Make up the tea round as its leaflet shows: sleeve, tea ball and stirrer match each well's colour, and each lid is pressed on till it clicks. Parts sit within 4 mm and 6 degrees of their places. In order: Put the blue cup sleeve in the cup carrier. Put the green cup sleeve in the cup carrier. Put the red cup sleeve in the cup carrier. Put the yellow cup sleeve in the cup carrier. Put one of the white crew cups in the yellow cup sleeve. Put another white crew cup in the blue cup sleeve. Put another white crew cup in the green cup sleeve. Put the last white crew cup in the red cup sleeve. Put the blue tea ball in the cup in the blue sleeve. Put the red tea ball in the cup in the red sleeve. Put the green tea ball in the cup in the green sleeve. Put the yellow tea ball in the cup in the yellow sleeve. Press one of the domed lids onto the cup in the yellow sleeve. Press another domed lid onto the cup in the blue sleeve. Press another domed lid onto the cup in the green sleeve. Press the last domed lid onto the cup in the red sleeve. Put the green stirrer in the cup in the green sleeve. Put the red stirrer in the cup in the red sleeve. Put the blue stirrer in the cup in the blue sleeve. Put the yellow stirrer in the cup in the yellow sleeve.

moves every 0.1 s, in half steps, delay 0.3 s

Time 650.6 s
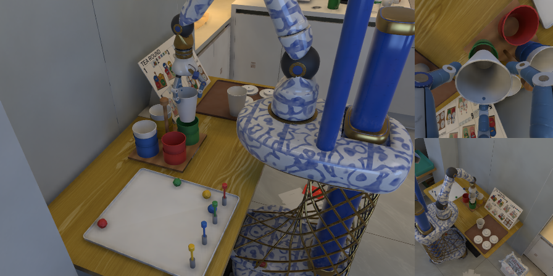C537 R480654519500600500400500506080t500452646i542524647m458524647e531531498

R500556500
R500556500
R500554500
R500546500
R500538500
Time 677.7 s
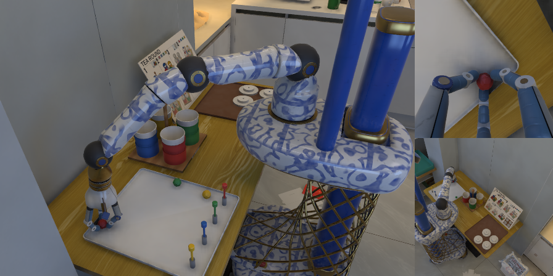C537 R420702414488599491402489516024t500482647i518510647m481510647e489599454

R522440534500508500500
R537444555500510500500
R547452575500512500500
R553460585500514497500
R556468589500514497500
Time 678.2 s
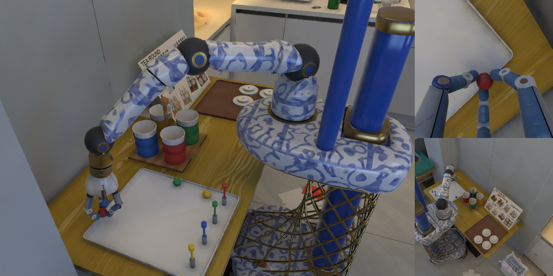C537 R423689420486599491403488520024t500482647i518510647m481510647e492580459

R557472590500514497500
R560472590500516497500
R558472592500516497500e534440552
R558470592500516497500e537444552
R558470592500516497500m508498497e540448547
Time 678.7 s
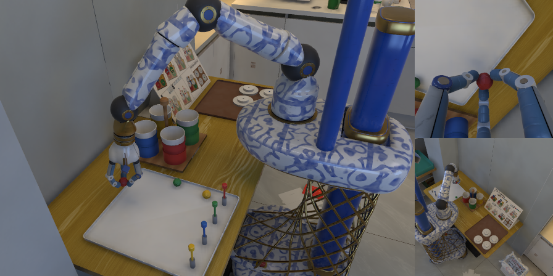C537 R437680442485599492406488532024t500482647i518510647m481510647e500558471

R559472589502516499500e542452546
R557472590502516499500e544456545
R556474589500514497500
R554476583500512497500
R548482572500510497500
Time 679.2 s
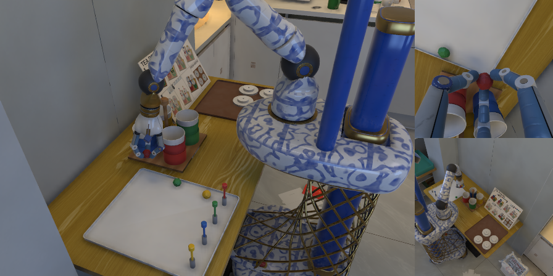C537 R453672467484599495412488545024t500482647i518510647m482511647e511544485

R541490564502508499500
R530502550502506499500
R522514534500506500500
R512516518
R505508509
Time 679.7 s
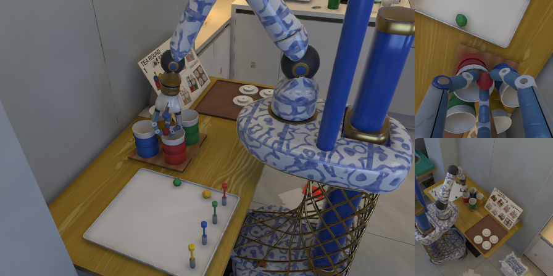C537 R466667487484599496416488554024t500482647i518510647m482511647e520537494

R501502502500500497500
hold
hold
hold
R501508504i493498497m507496496
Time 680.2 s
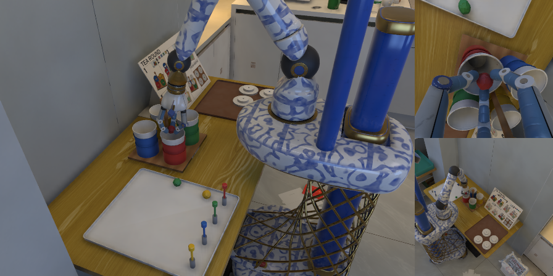C537 R468670490485599496418489556024t500482647i518510647m482511647e520538495

R502518506
R503522503
R500518500
R500510500
hold
